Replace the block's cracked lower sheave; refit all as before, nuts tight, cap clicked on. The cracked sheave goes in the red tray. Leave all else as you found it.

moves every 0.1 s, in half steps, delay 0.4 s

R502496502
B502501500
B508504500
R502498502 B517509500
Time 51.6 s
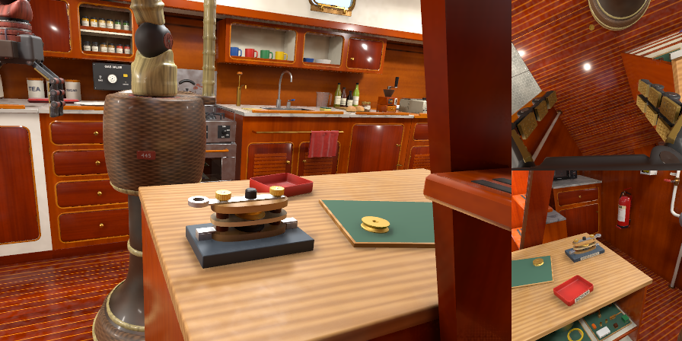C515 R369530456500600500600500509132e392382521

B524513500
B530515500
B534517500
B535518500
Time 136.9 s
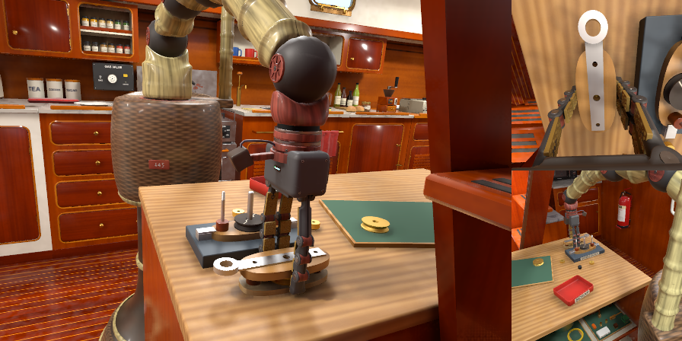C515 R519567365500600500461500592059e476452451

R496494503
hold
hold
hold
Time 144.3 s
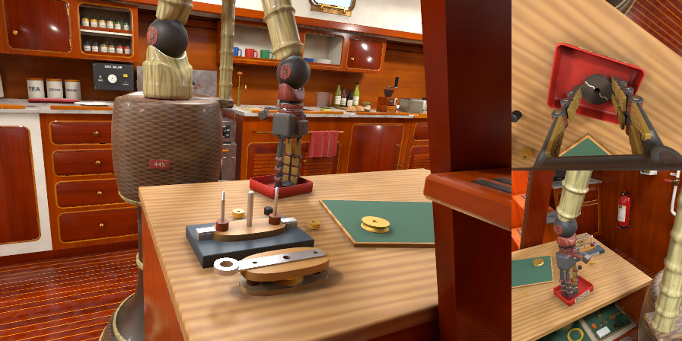C515 R526566475500600500555500584052e486404504

R498496502
hold
hold
R498478502
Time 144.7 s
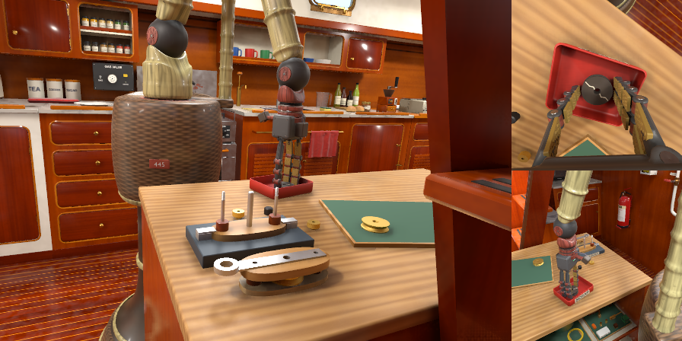C515 R526567475500600500555500584064e487405504

R498458500500500500504
R500442498498498500500
R503438494498494500500
R515438478500482500500
R530444456502470500500
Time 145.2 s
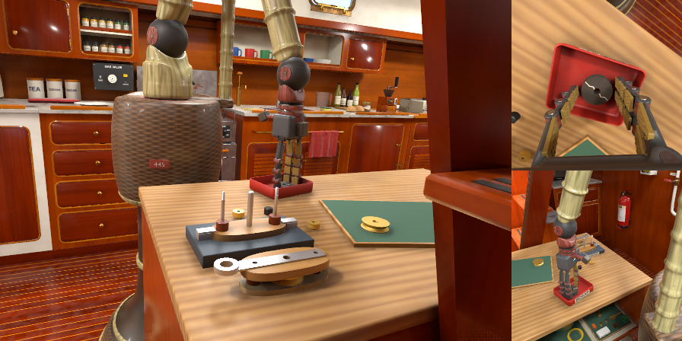C515 R526566475500600500555500584066e486404504

R549462429500462500500
R559482413500460500500
R564498407500460500500
R564506405498460500500
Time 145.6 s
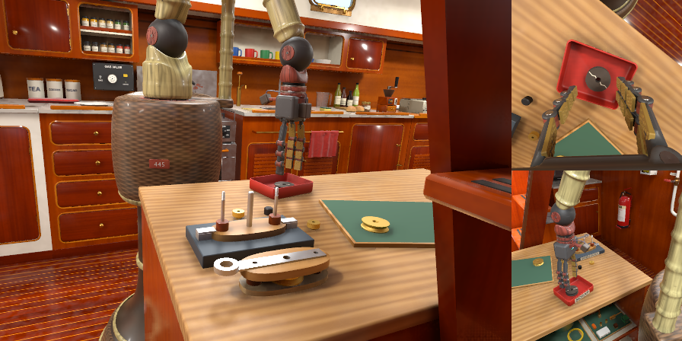C515 R528553473500600500549500587070e482397507

R563512409498458500500
R563514409498458498500
R563518409498460498500
R563518409498460498500
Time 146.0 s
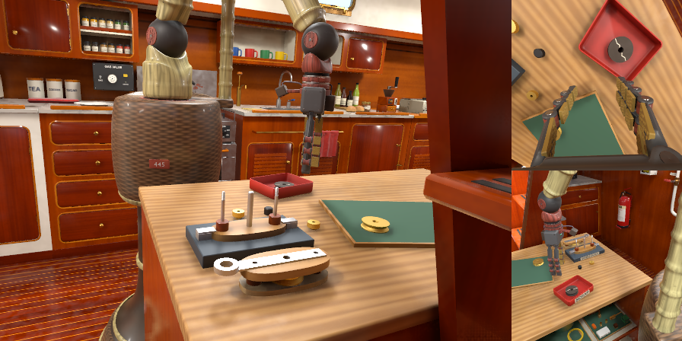C515 R540549455500600501522499597070e486402500

R563518409498460498500
R559514413498462498500
R546508433498470498500
R530502456498478498500
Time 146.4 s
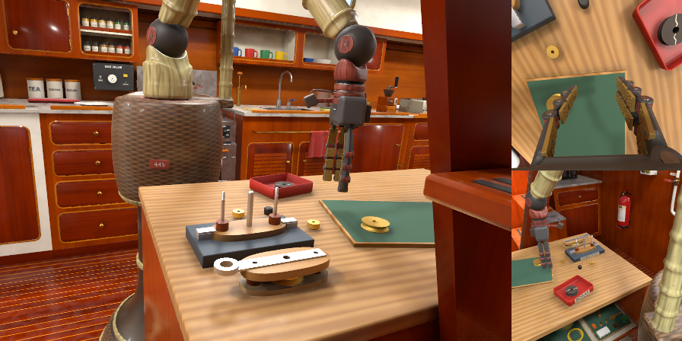C515 R554553435499600501492499600070e494415488

R513496480
hold
R498494502498500498500
hold
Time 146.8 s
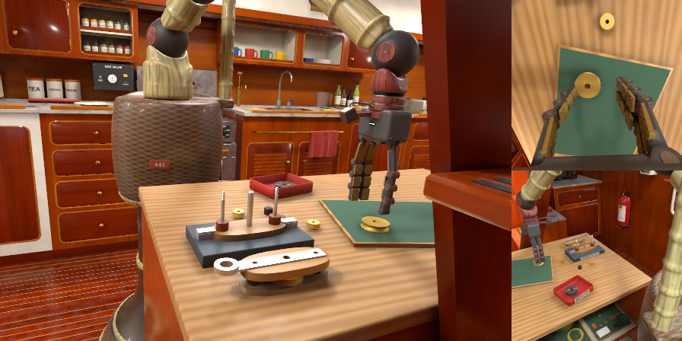C515 R567557417499600501465498594070e501432478

R498500502
R496512503
R494522503500500498500
R492528503
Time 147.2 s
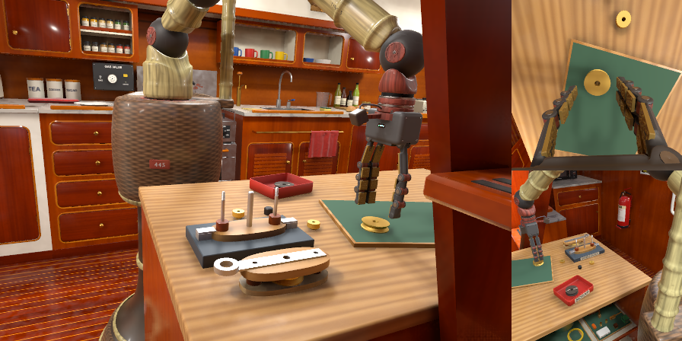C515 R568556414499600500461500592070e502435477

R494524503
R496520503
R498514502
R498506502
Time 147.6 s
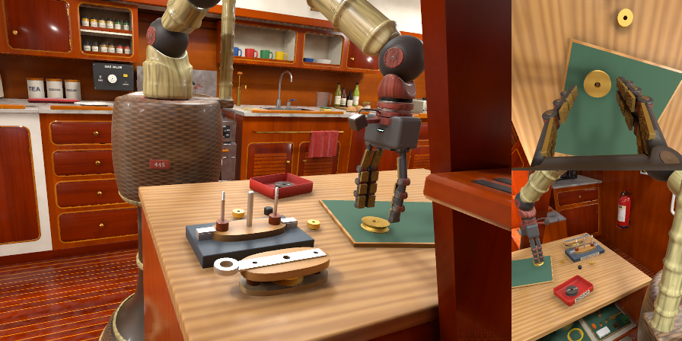C515 R568560414500600500461500592070e502436477

hold
hold
R496496503500500500476
R496496503
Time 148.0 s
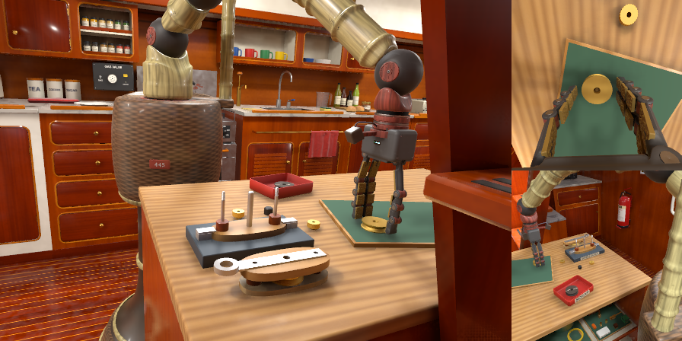C515 R568565414500600500461500592070e503439476

hold
hold
hold
hold
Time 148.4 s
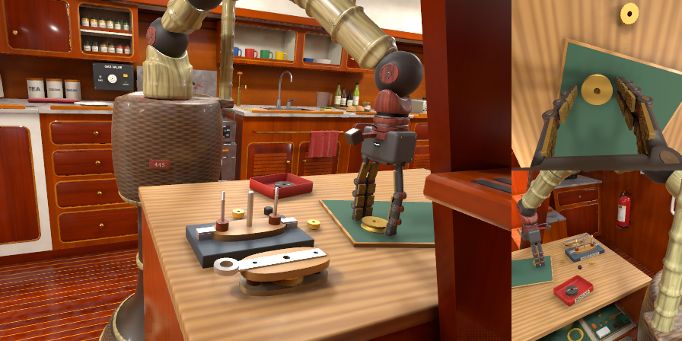C515 R568565414500600500461500592070e503440476

hold
hold
hold
R498496502498500500490
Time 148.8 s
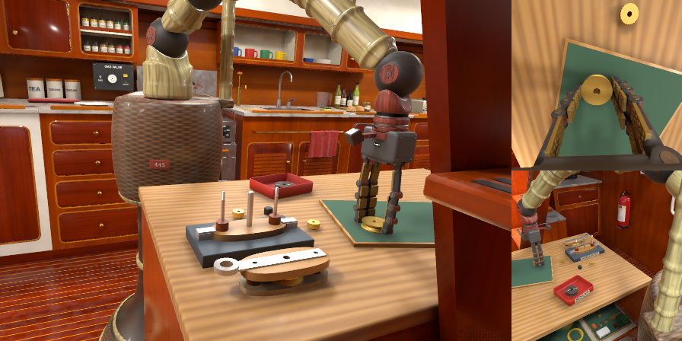C515 R568565414500600500461500592052e503440476

hold
hold
hold
hold
hold
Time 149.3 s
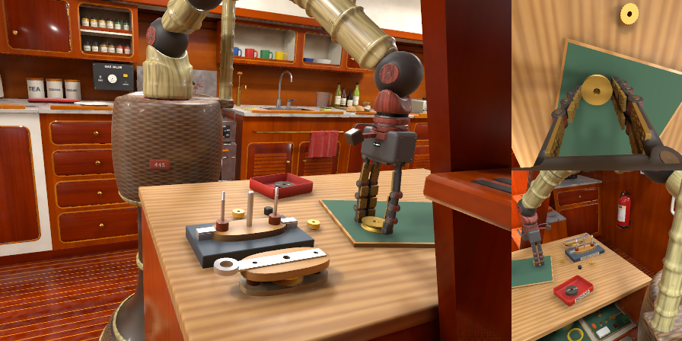C515 R568565414500600500461500592052e503440476

R498486502
R496474503
R496462501
R490454499
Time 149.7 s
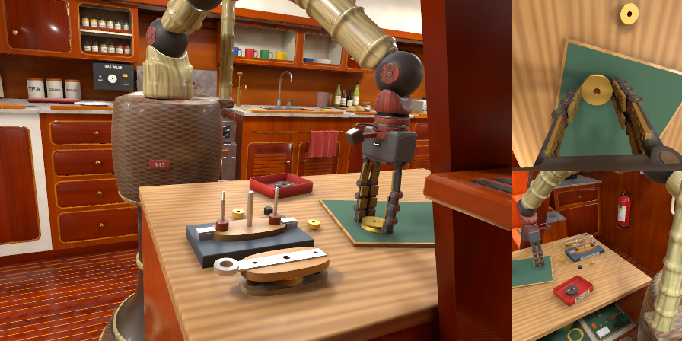C515 R568565414500600500461500592052e503440476

R471436494
R450422487
R424422478
R408436474
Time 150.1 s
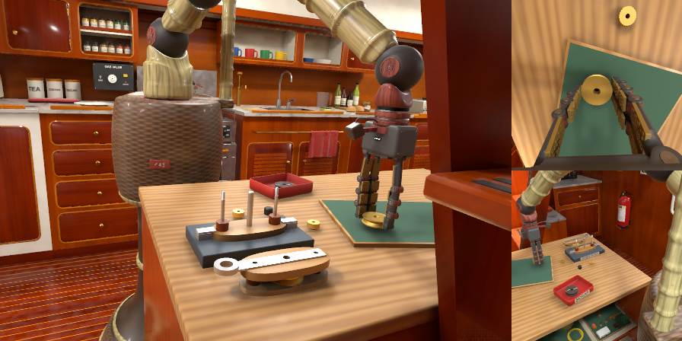C515 R568562414500600499461501592052e502437477

R397450471
R395460470
R393470468
R391476468
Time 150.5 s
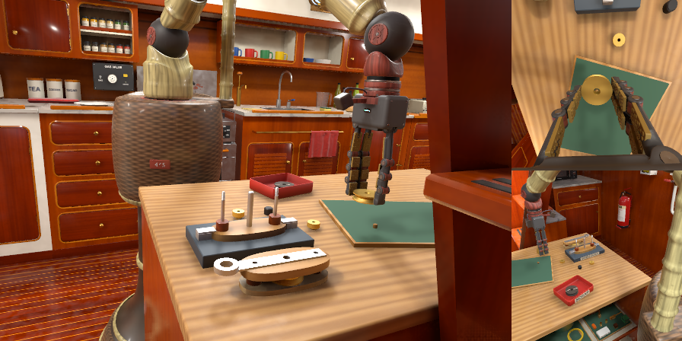C515 R558548411500600499461501592052e495425478

R391480466
R391486468
R395496470
R405502472
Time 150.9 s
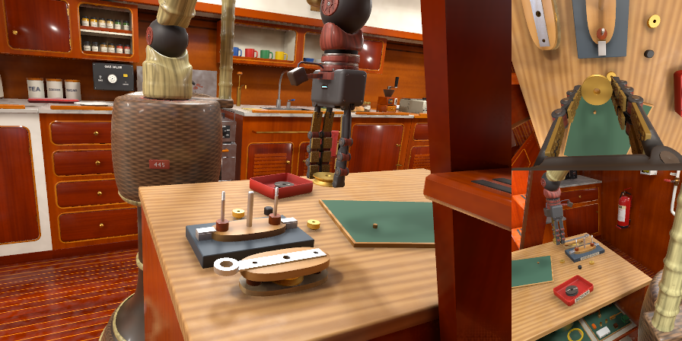C515 R536540404501600499461501592052e482414476

R435508480
R464510491
R486508500
R496502503500500500500
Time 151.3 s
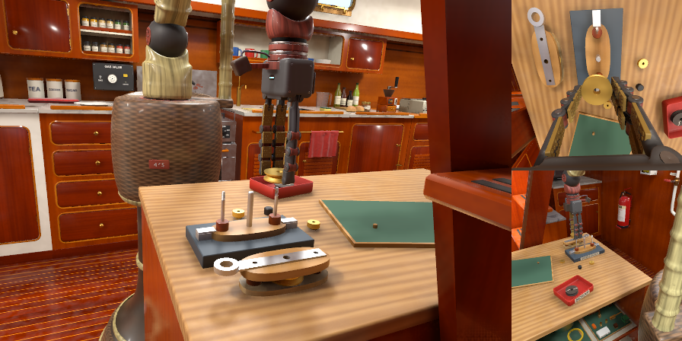C515 R514538397501600500461501592052e470409473

hold
hold
hold
R496500503
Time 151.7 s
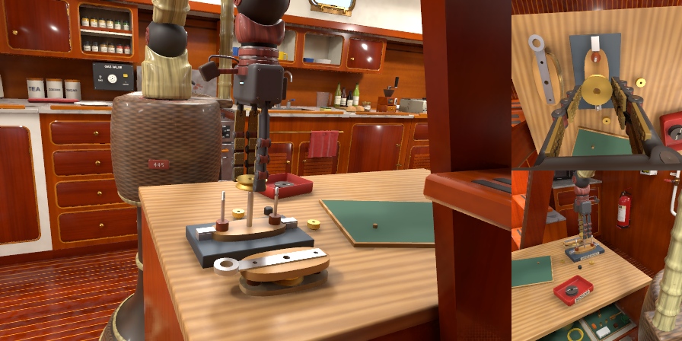C515 R504541394500600500461500592052e466410471

R498504502
R498510502
R498514502
R499528504
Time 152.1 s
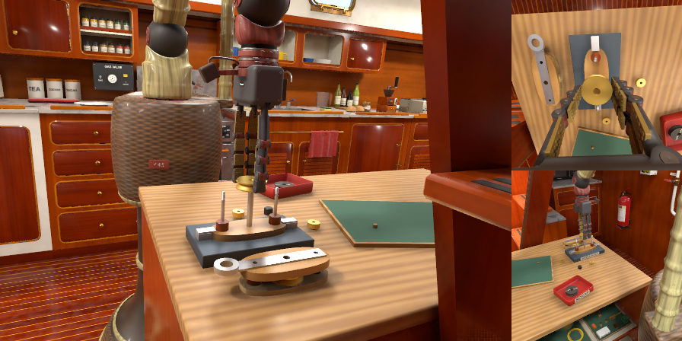C515 R504541394500600500461500592052e466410471

R499542504
R498552502
R496552503
R496540503
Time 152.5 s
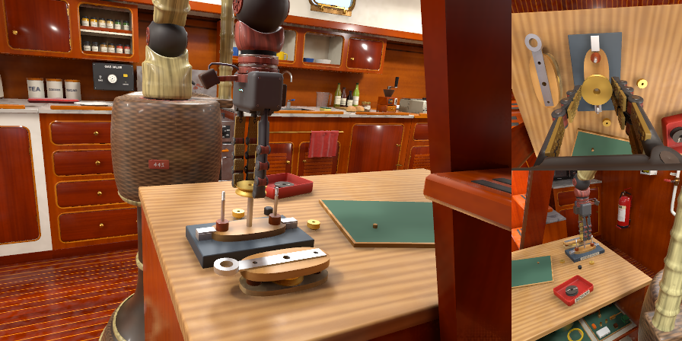C515 R504544394500600500461500592052e466412470

R498526502500500500524
R499510504
hold
R496498503
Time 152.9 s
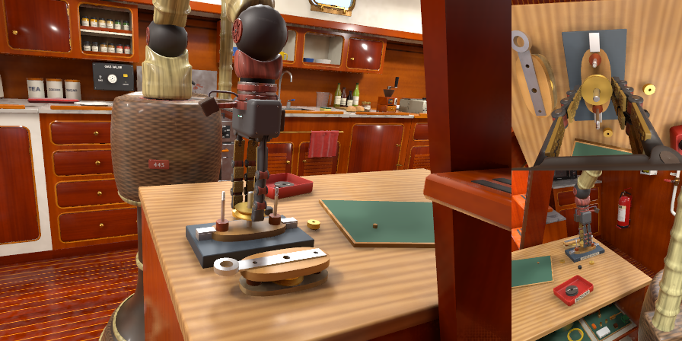C515 R505555394500600500461500592052e468418466

hold
hold
R498496502
hold
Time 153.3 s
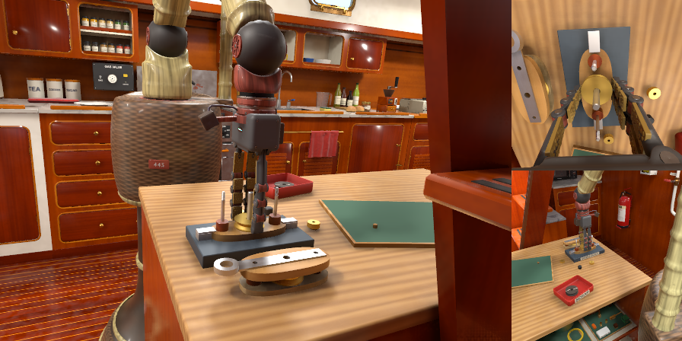C515 R505559394500600500461500592054e469421465

hold
hold
R498476502
R498456502
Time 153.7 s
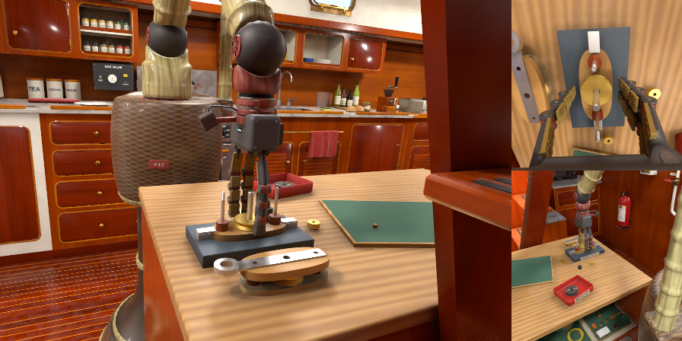C515 R504559394500600500461500592076e469421465

R498442500
R496444503
R498442500
R498442500
R501434494
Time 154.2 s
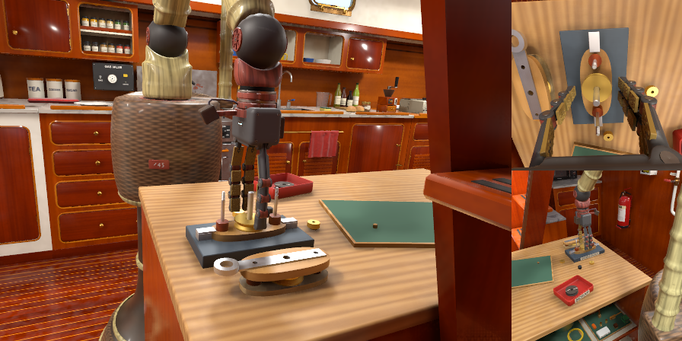C515 R505555394500600500461500592076e468418467

R506430485
R516444466
R527470446
R536508425
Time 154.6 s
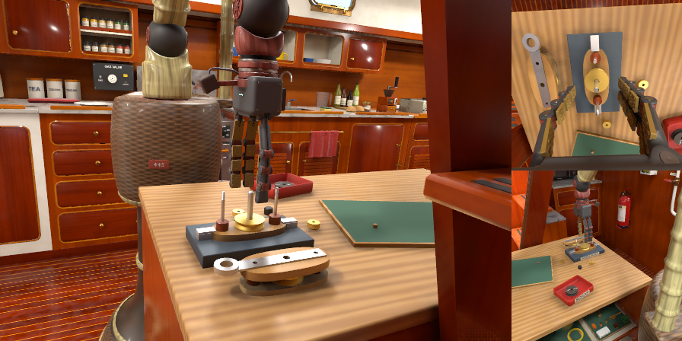C515 R504544394500600500461500592076e466412470

R543538412
R541564414
R535572427
R522564453
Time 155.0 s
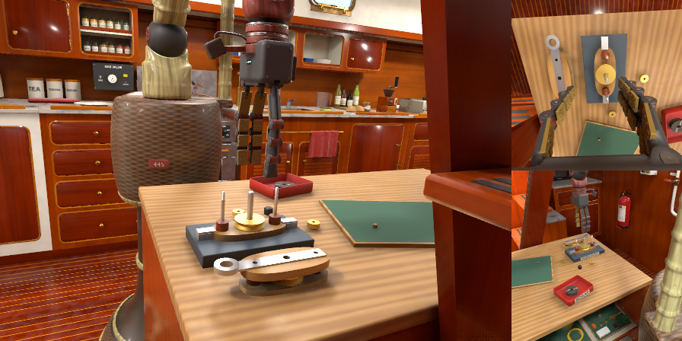C515 R508533387500600500461500592076e467412469

R509546477496502499500
R501524494
hold
hold
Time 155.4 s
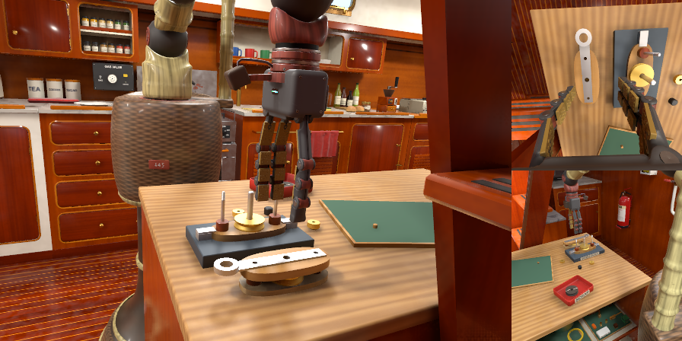C515 R517545368499600502460498592076e474435455

R498520502
R498544502
R499560504
R499558504
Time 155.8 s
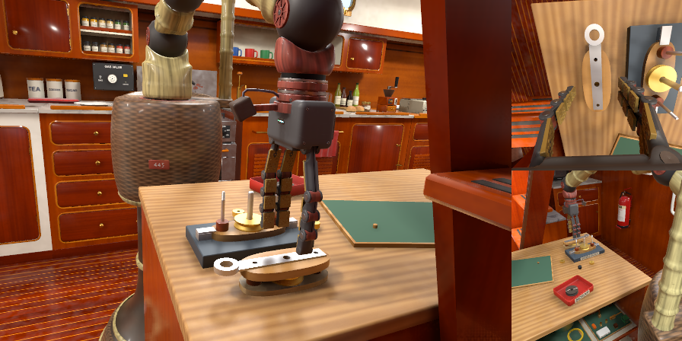C515 R519552365500600500461500592076e475442453

R497544504
R497528504
R496510503
hold
